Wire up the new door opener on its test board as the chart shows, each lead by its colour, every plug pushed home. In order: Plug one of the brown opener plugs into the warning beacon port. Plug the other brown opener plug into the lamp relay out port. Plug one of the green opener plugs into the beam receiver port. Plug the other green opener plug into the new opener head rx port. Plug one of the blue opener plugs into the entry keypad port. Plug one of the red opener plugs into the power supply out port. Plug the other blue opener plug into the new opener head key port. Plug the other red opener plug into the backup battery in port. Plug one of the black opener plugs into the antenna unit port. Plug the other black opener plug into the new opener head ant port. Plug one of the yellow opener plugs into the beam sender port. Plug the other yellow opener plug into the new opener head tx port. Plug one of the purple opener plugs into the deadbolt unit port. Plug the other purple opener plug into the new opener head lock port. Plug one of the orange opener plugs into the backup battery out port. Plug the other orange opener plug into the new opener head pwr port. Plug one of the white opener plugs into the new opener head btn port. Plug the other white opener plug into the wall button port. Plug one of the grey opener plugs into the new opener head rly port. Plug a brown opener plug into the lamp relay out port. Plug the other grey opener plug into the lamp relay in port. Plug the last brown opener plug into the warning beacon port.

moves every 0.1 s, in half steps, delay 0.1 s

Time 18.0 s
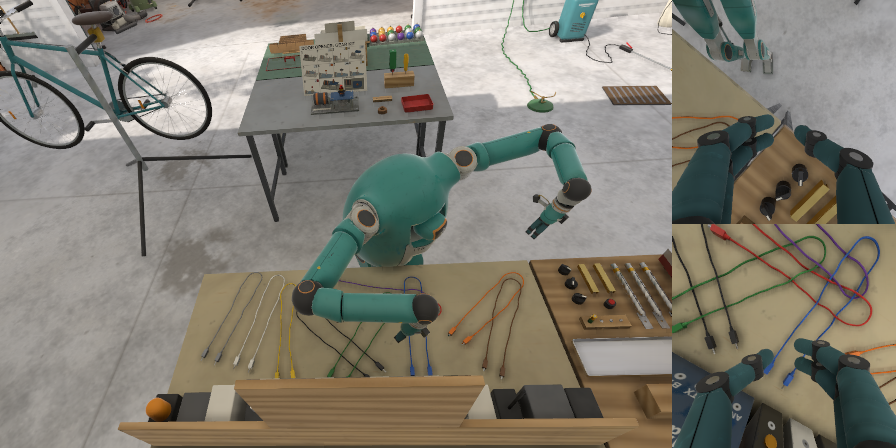C548 R529762370491597521582495558022t500480646i512519647m488519647e461709373 L655762461483597515580505560022t500520645i512481646m488481646e673709526

E474534
E459553
E458555
E471538
hold
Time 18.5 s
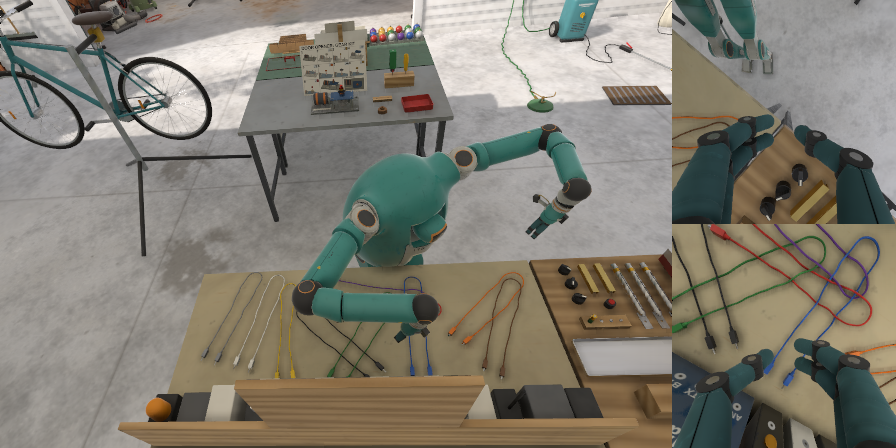C548 R529762370491597521582495558022t500480646i512519647m488519647e461709373 L655762461483597515580505560022t500520645i512481646m488481646e673709526

hold
hold
hold
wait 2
R523504495498510499500
R551508490495522496500
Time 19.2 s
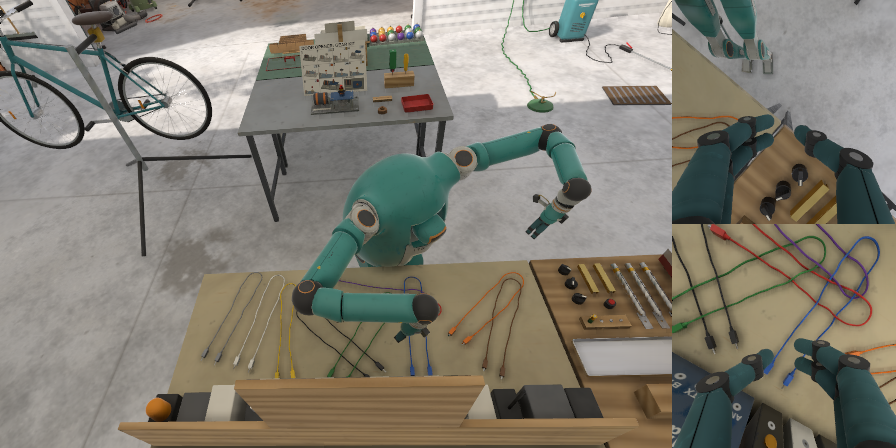C548 R530762370491597521582495557022t500480646i512519647m488519647e463710372 L655762461483597515580505560022t500520645i512481646m488481646e673709526

R579514486491532496500
R600518481487540493500
R611520479487546493500
R616520480486550495500
R618520479485550497500
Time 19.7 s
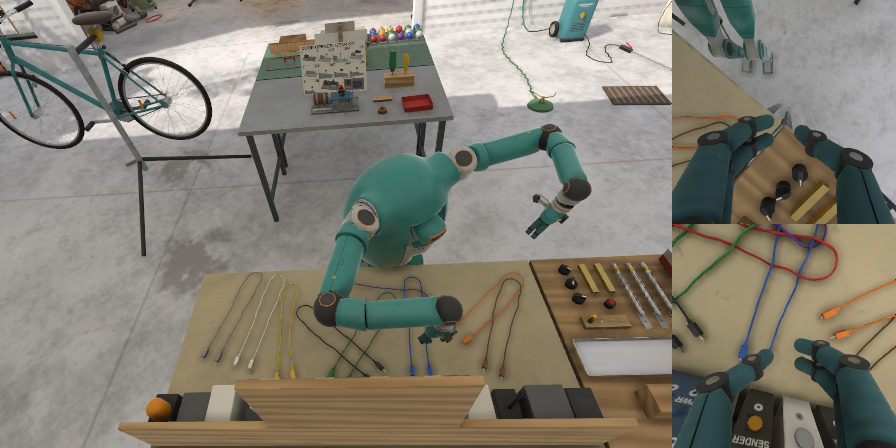C548 R555767365502599513597495525022t500480646i512519647m488519647e483717364 L655762461483597515580505560022t500520645i512481646m488481646e673709526

R620520478484550498500
R620520478484550498500e610506498
R618524479483548500500
R610530481484544501500
R602538482487542501500
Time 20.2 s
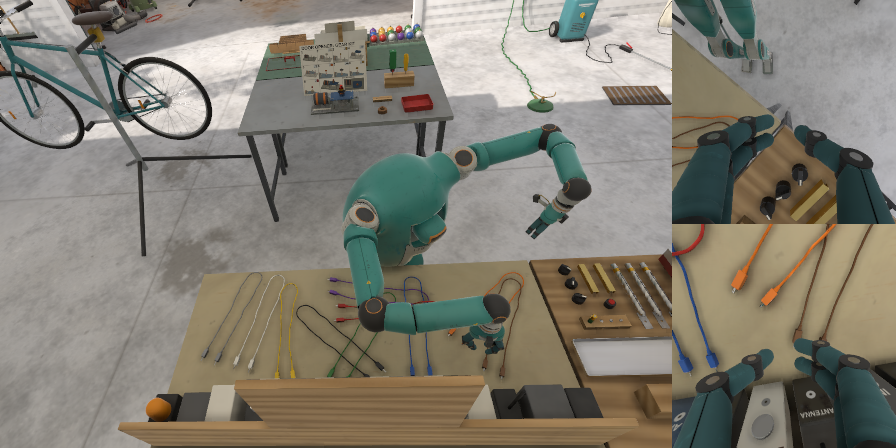C548 R585772359504600498598496483022t500480646i512519647m488519647e508719364 L655762461483597515580505560022t500520645i512481646m488481646e673709526

R578536484489532502500
R551530490492522501500
R523516495
R507506497
hold
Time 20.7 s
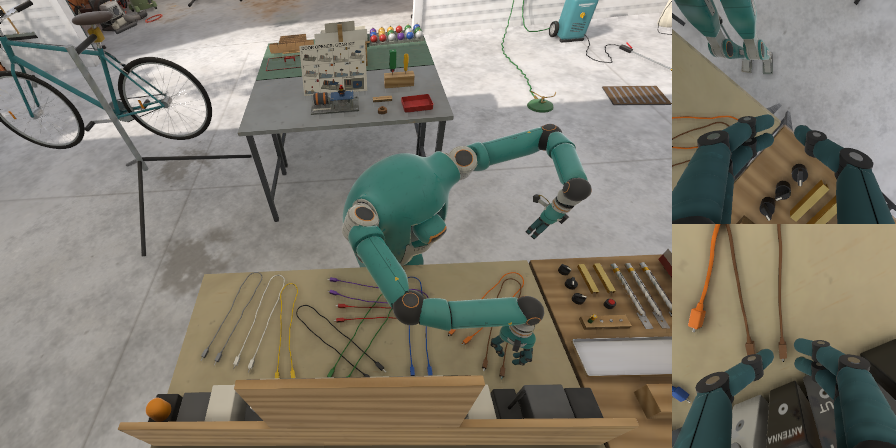C548 R603780356500599489591495459022t500480646i512519647m488519647e528723369 L655762461483597515580505560022t500520645i512481646m488481646e673709526

hold
hold
R495518489
R490536480
R490544480497500500500
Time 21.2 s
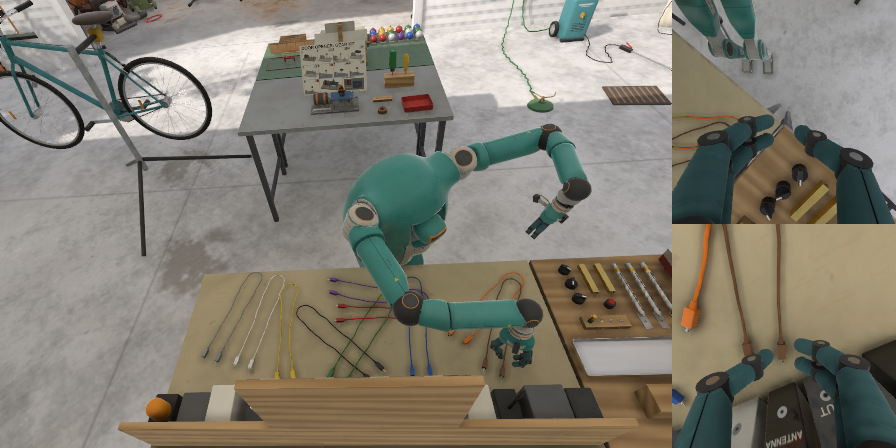C548 R602784354501599489591495459022t500480646i512519647m488519647e527725369 L655762461483597515580505560022t500520645i512481646m488481646e673709526

R492542484
R496540492
R498534499
R500522500
hold
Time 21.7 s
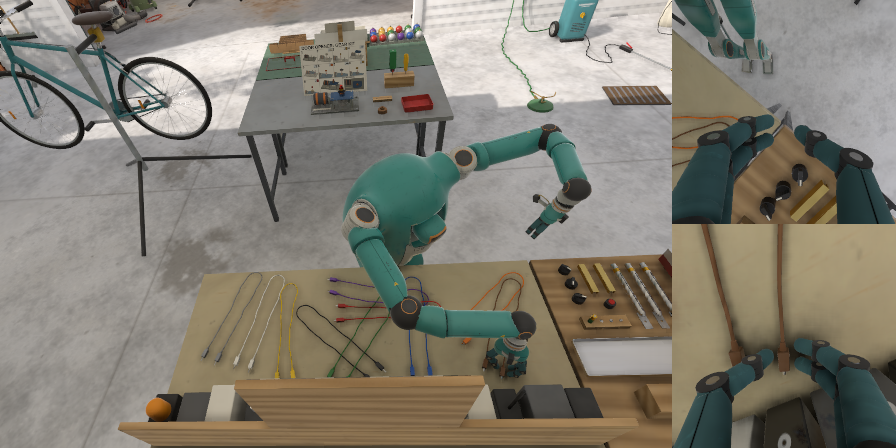C548 R601793352501599488591495459022t500480646i512519647m488519647e527730369 L655762461483597515580505560022t500520645i512481646m488481646e673709526

hold
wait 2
Rt500504500i500496500m500496500
Rt500505500i500495500m500495500
Rt500505500i500495500m500495500
Rt500505500i500495500m500495500
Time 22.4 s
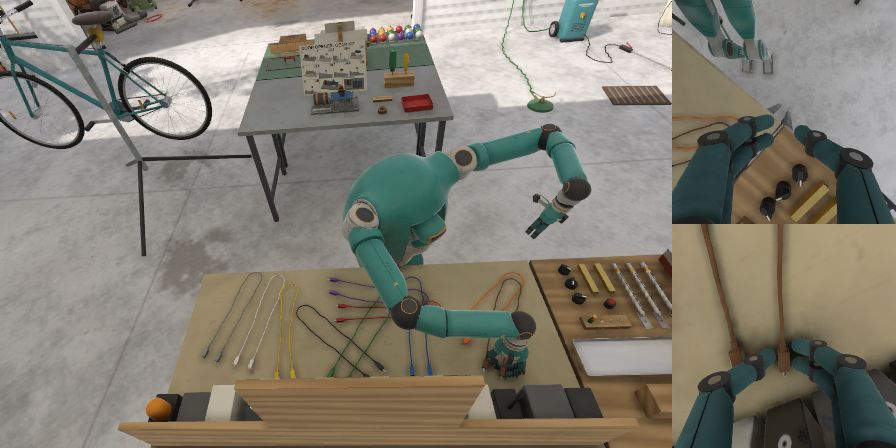C548 R601793352500599488591495459015t500483645i512515647m488515647e527730369 L655762461483597515580505560022t500520645i512481646m488481646e673709526

Rt500505500i500495500m500495500
Rt500505500i500495500m500495500
Rt500500499i500495500m500499500
Rt500499500i500497500
Rt500506498i500496498m500495498
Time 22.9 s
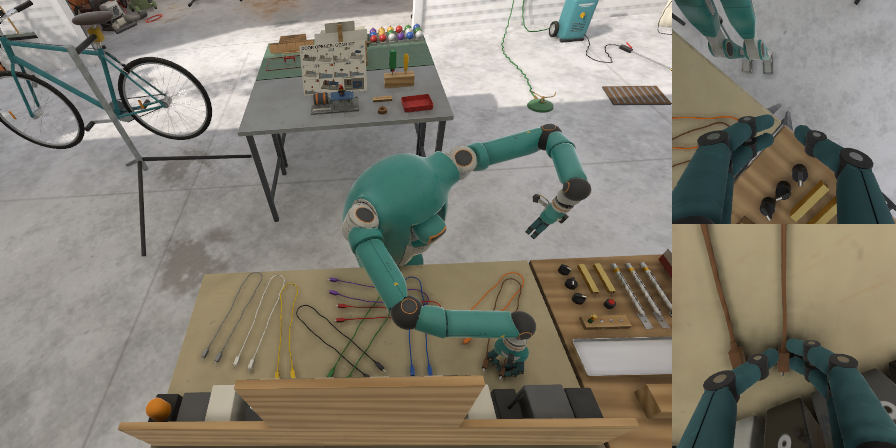C548 R601793352501599488591494459009t500485645i512510647m488512647e527730369 L655762461483597515580505560022t500520645i512481646m488481646e673709526

Rt500512496i500494497m500491496
Rt500515494i500492496m500489496
R500504500i500491496m500489496
hold
hold
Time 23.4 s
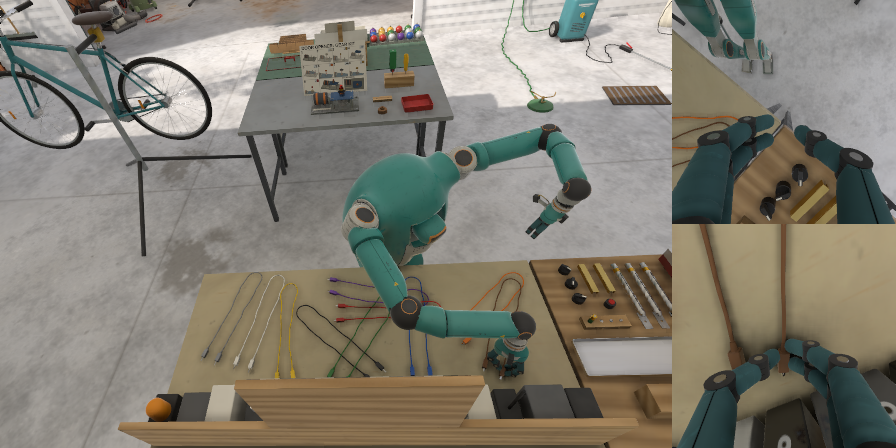C548 R601793352501599488591494459006t500487645i512509646m488511647e527730369 L655762461483597515580505560022t500520645i512481646m488481646e673709526

hold
R501480506t500518491i500487494m500485493
R501452513496498502500t500520490i500485493m500483492e501468496
R502428521492494504500t500520490e502452497
R501418530487490508500
R504404540476482510500t500520490
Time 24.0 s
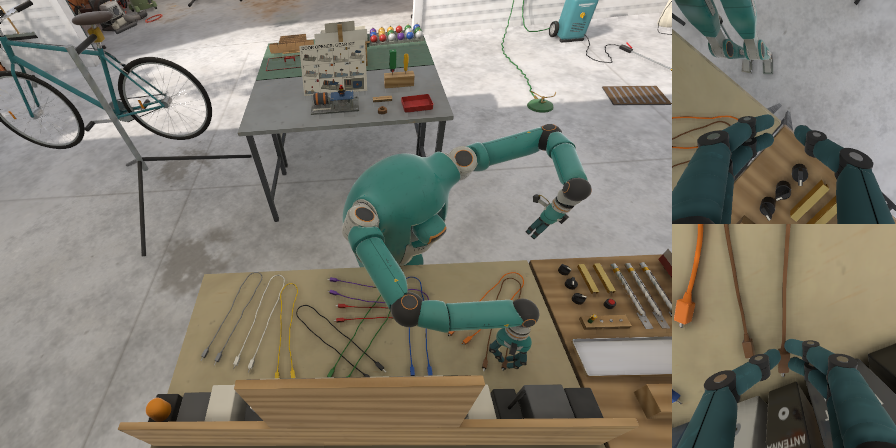C548 R601779356498598482593495464005t500488645i512509646m488511647e527721369 L655762461483597515580505560022t500520645i512481646m488481646e673709526

R503394547467472511500
R504386557459464512500
R501384560455460512500e521406522
R502382558455460507500e512382531
R501380553456462503500e501374540
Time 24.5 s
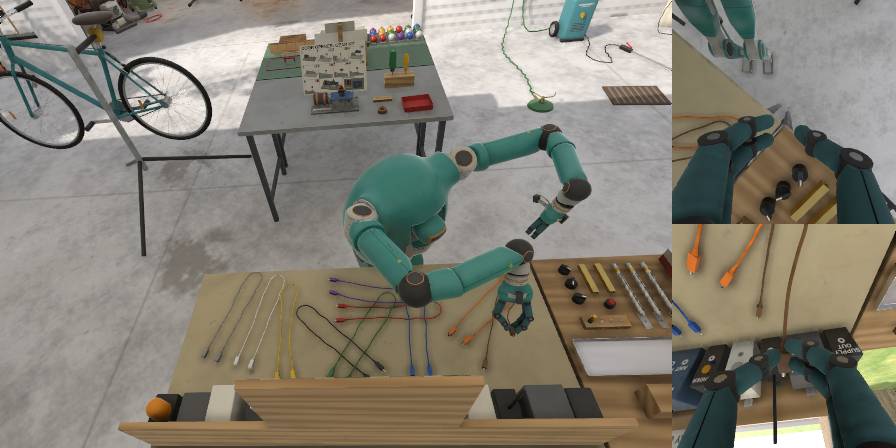C548 R602747370503584445600496498005t500488645i512509646m488511647e531697374 L655762461483597515580505560022t500520645i512481646m488481646e673709526

R499378549460466501500e492380546
R500376542462468498500e484400543
R498378533465472497500e478426534
R499374529469474495500e470438528
R500370524471476492500e463440528
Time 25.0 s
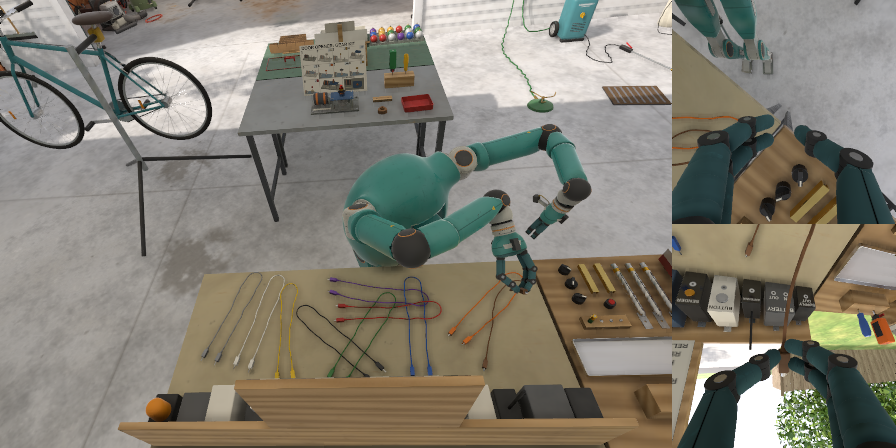C548 R603712380525559423596498529005t500488645i512509646m488511647e526671384 L655762461483597515580505560022t500520645i512481646m488481646e673709526

R499374519474478491500
R499368519475478490500
R499374519475478490500
R499374519474478489500e458464521
R498370516475480487500e462470519
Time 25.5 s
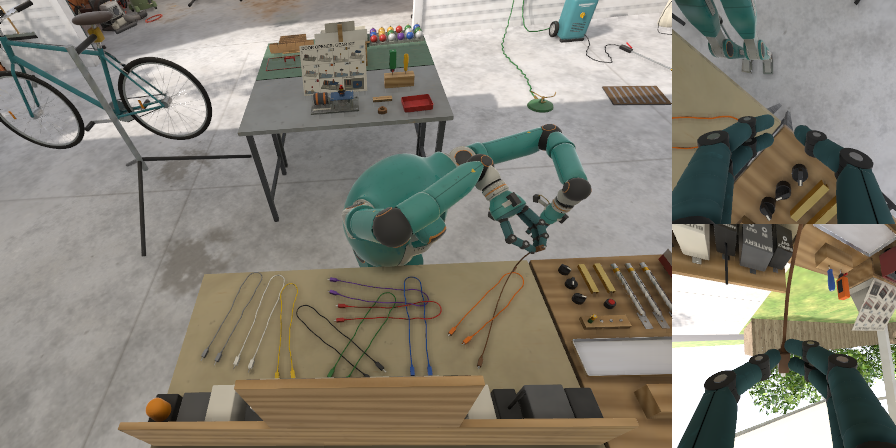C548 R603676386546536419587499549005t500488645i512509646m488511647e515660390 L655762461483597515580505560022t500520645i512481646m488481646e673709526

R499370514479484488500e473480513
R500372510482486487500e481480516
R501374506482492487500e486476522
R500378503484496488500e495476528
R499394502487498491500e500478527
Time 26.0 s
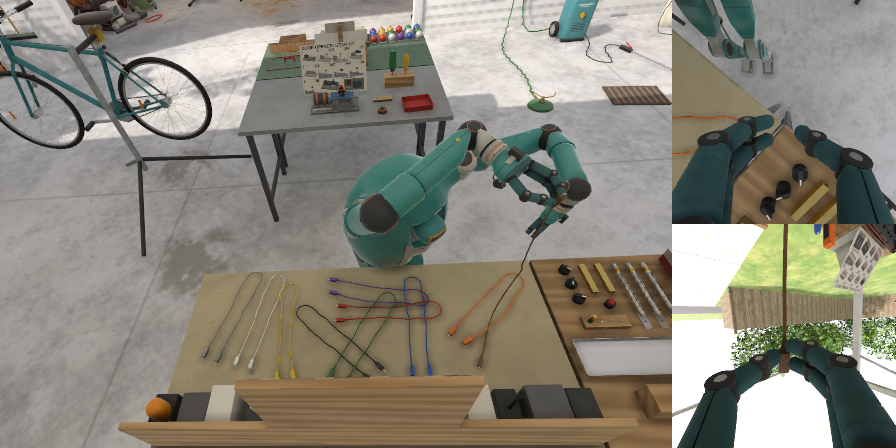C548 R603639388558516420581499558005t500488645i512509646m488511647e510653396 L655762461483597515580505560022t500520645i512481646m488481646e673709526

R500412500490500493500
R499420502490500493500e516492516
R500430500492500494500e520498510
R501432498492500494500
R500428500492500494500e516490519
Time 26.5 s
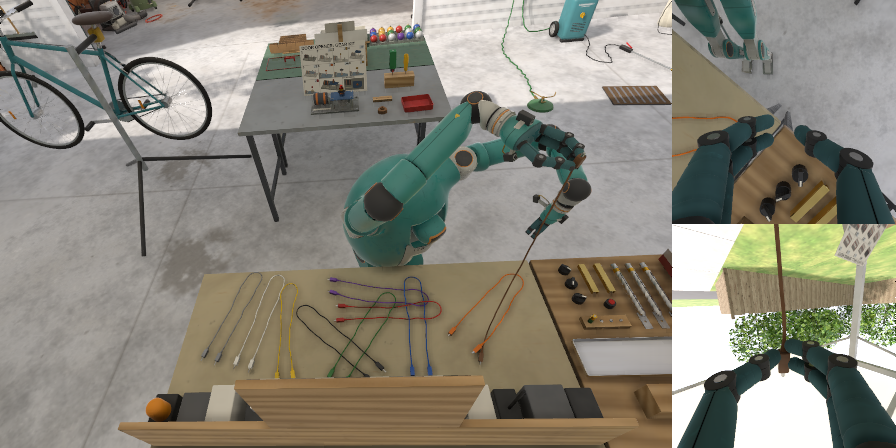C548 R603617388558507419581500558005t500488645i512509646m488511647e514650401 L655762461483597515580505560022t500520645i512481646m488481646e673709526

R500432500492500494500e523496516
R500430500492500494500e522494521
R500430500492500494500e520490524
R499428502492500494500e526492526
R499430502492500494500e529494528
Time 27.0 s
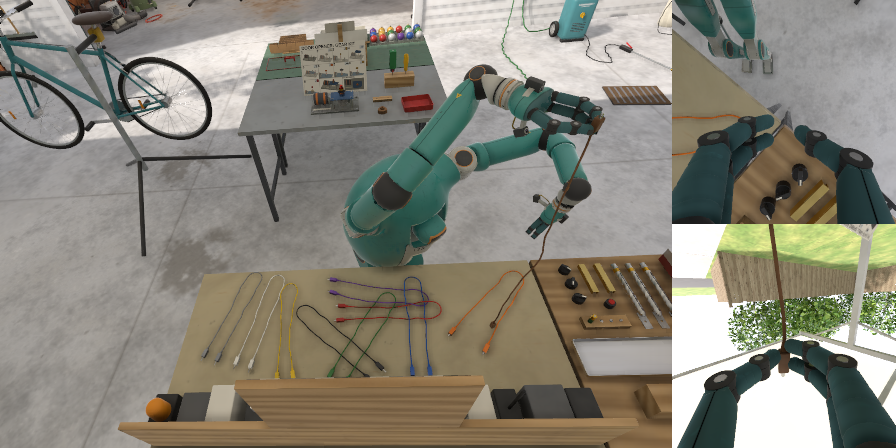C548 R603597388559498419581500559005t500488645i512509646m488511647e520648408 L655762461483597515580505560022t500520645i512481646m488481646e673709526

R501436498492500494500
R500438500492500494500
R500448500494500495500
R499468502495500496500
R500490500
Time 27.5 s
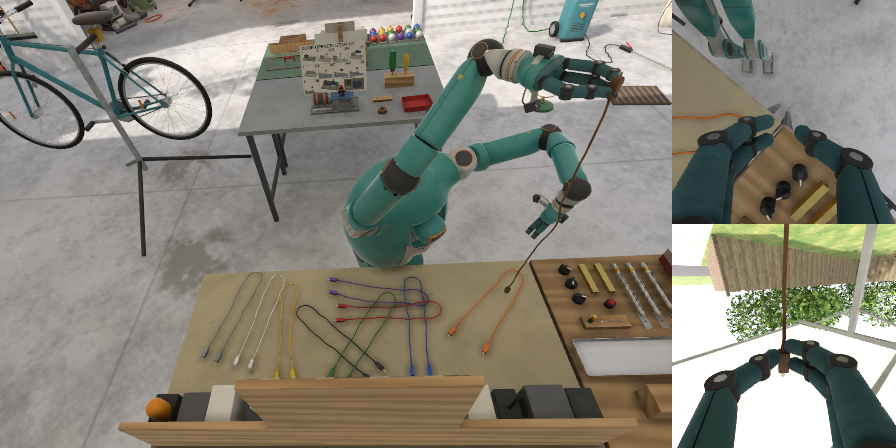C548 R603583388558492419581500559005t500488645i512509646m488511647e525645417 L655762461483597515580505560022t500520645i512481646m488481646e673709526

hold
hold
hold
hold
hold
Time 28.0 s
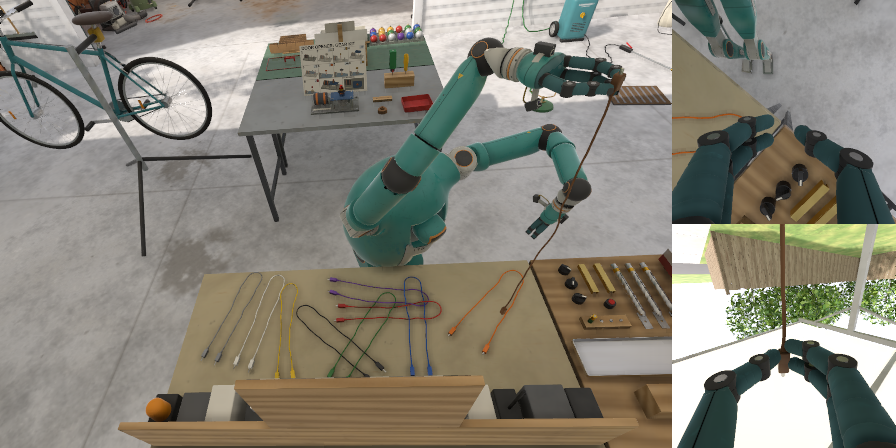C548 R603582388558491419581500559005t500488645i512509646m488511647e525645416 L655762461483597515580505560022t500520645i512481646m488481646e673709526

hold
hold
hold
hold
hold
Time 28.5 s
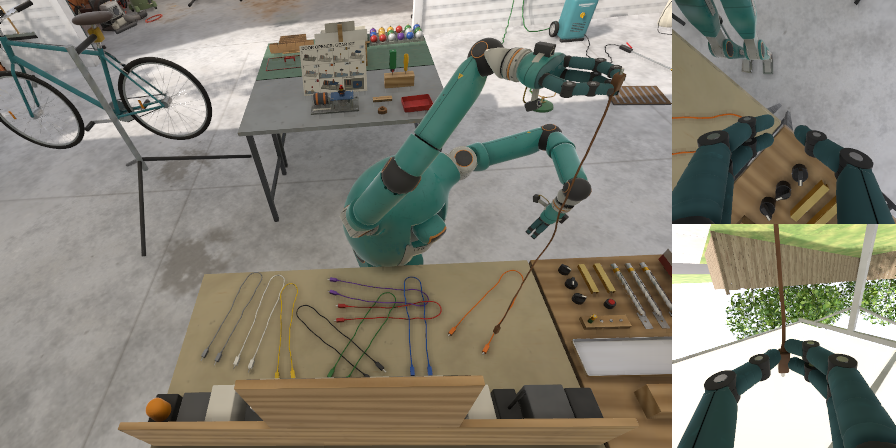C548 R603583388558491419581500559005t500488645i512509646m488511647e525645416 L655762461483597515580505560022t500520645i512481646m488481646e673709526

hold
hold
hold
hold
hold
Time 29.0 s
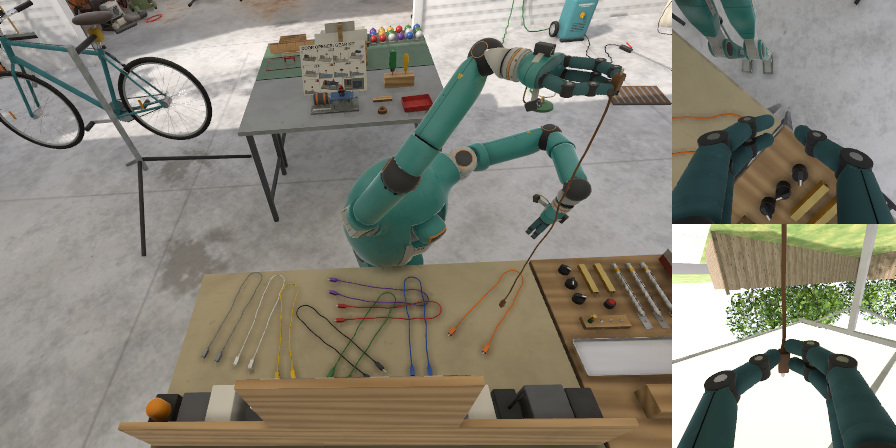C548 R603583388558491419581500559005t500488645i512509646m488511647e525645416 L655762461483597515580505560022t500520645i512481646m488481646e673709526

hold
hold
hold
hold
hold
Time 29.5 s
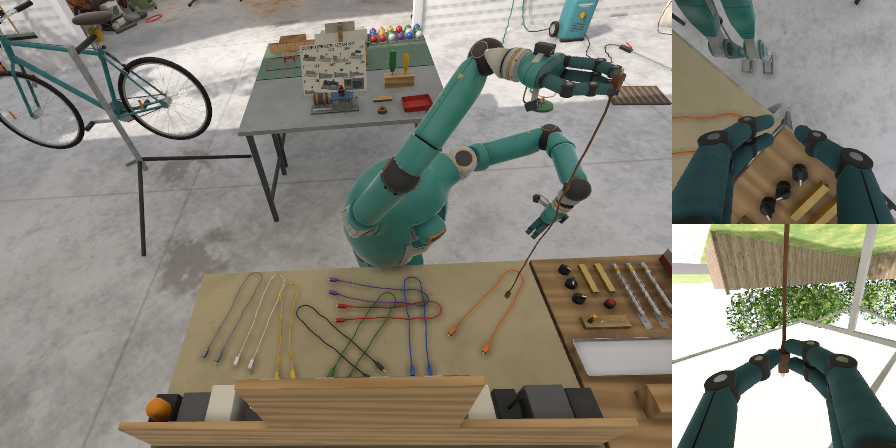C548 R603583388558491419581500559005t500488645i512509646m488511647e525645416 L655762461483597515580505560022t500520645i512481646m488481646e673709526

hold
hold
hold
hold
hold
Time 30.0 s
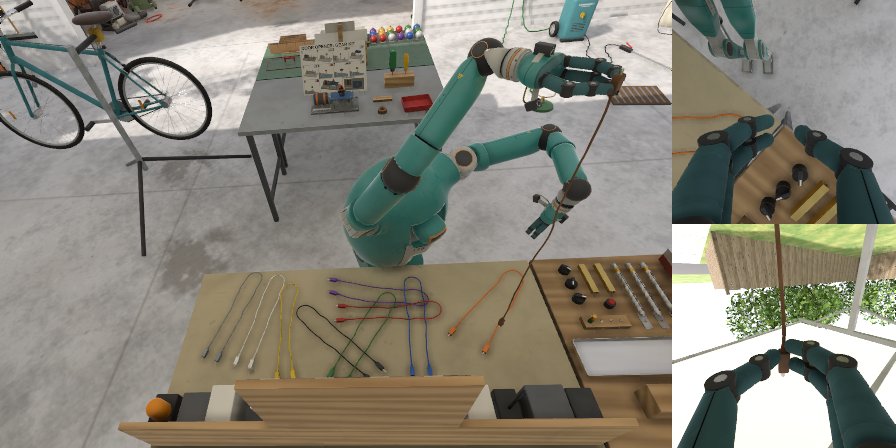C548 R603583388558491419581500559005t500488645i512509646m488511647e525645416 L655762461483597515580505560022t500520645i512481646m488481646e673709526

hold
hold
hold
hold
hold
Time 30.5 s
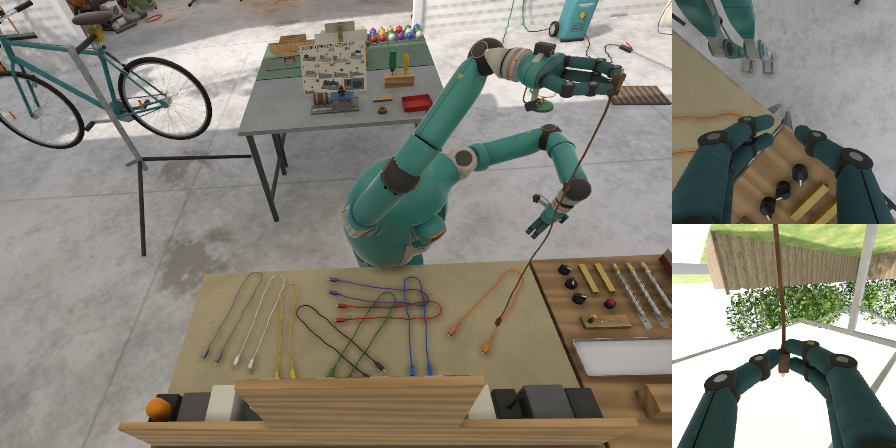C548 R603583388558491419581500559005t500488645i512509646m488511647e525645416 L655762461483597515580505560022t500520645i512481646m488481646e673709526

hold
hold
hold
hold
hold
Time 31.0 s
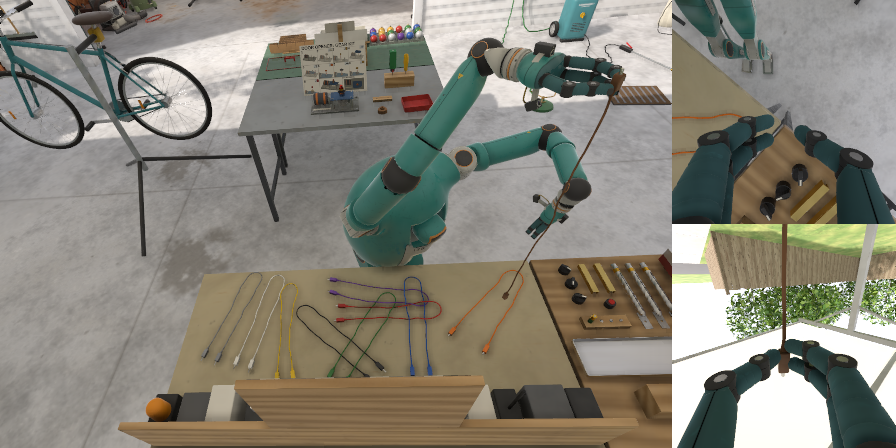C548 R603583388558491419581500559005t500488645i512509646m488511647e525645416 L655762461483597515580505560022t500520645i512481646m488481646e673709526

hold
hold
hold
hold
hold
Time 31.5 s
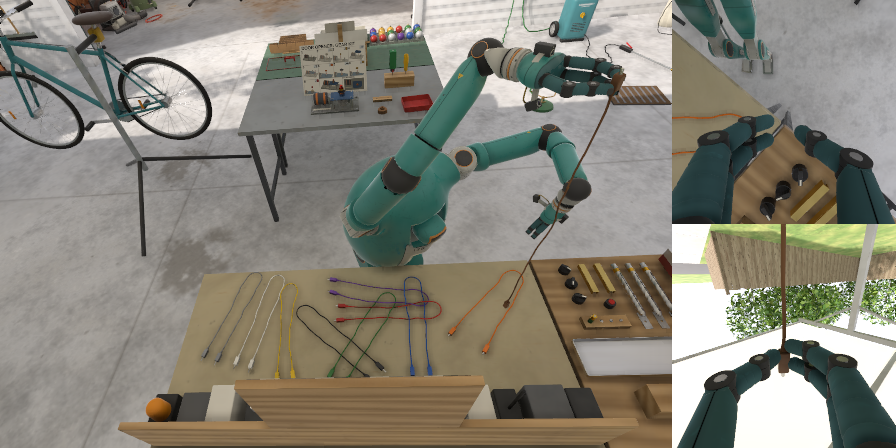C548 R603583388558491419581500559005t500488645i512509646m488511647e525645416 L655762461483597515580505560022t500520645i512481646m488481646e673709526

hold
hold
hold
hold
hold
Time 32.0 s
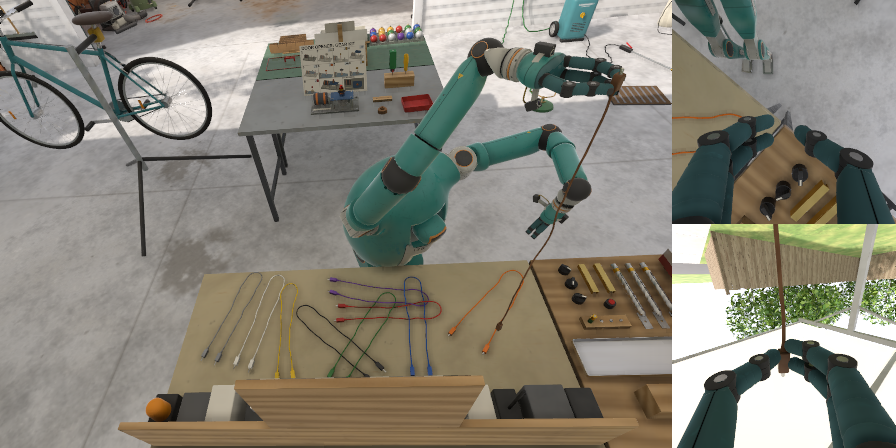C548 R603583388558491419581500559005t500488645i512509646m488511647e525645416 L655762461483597515580505560022t500520645i512481646m488481646e673709526

hold
hold
hold
hold
hold
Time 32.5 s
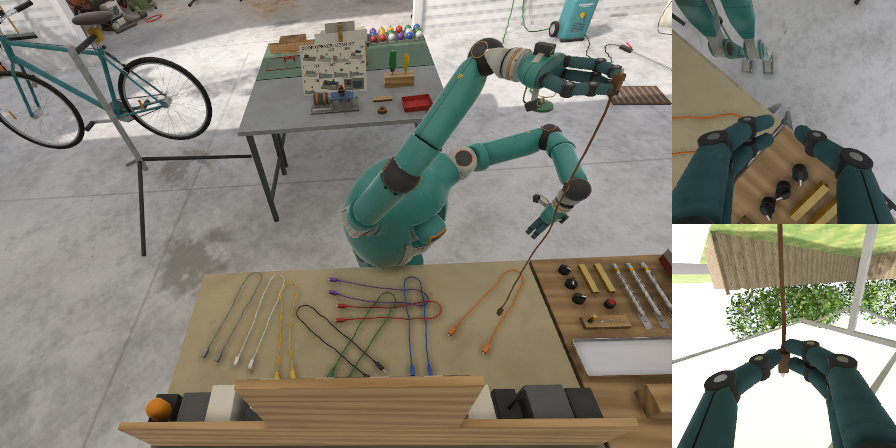C548 R603583388558491419581500559005t500488645i512509646m488511647e525645416 L655762461483597515580505560022t500520645i512481646m488481646e673709526

hold
hold
hold
hold
hold
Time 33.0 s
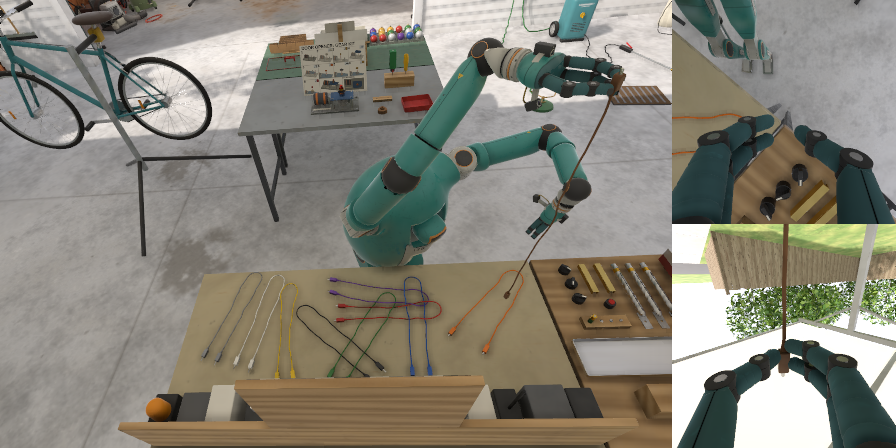C548 R603583388558491419581500559005t500488645i512509646m488511647e525645416 L655762461483597515580505560022t500520645i512481646m488481646e673709526

hold
hold
hold
hold
hold
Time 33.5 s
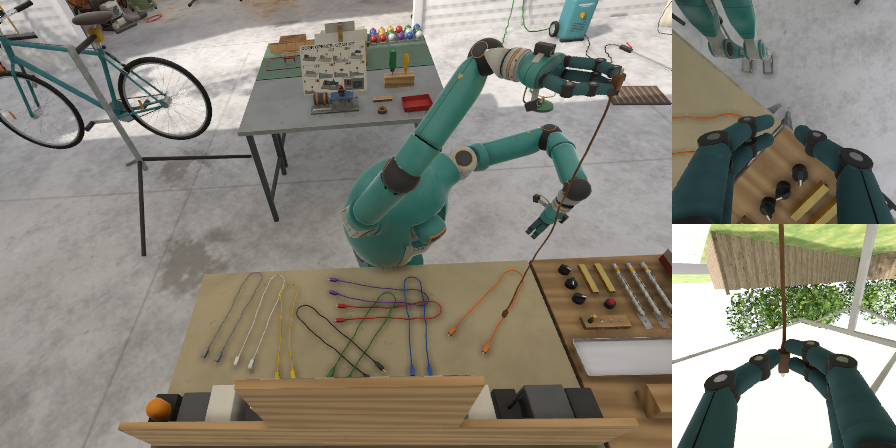C548 R603583388558491419581500559005t500488645i512509646m488511647e525645416 L655762461483597515580505560022t500520645i512481646m488481646e673709526

hold
hold
hold
hold
hold
